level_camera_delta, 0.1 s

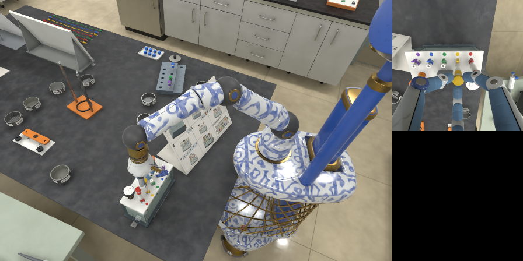R -159 866 462, -2 100 -1, -82 -2 -57, 19, tips 0 -17 146, 16 10 146, -15 8 146. Base. Camera 1924, 3 78 63, 100 -4 0

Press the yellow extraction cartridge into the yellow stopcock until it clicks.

R500487501500500500503t500498500i501501500m499501500 B500500500
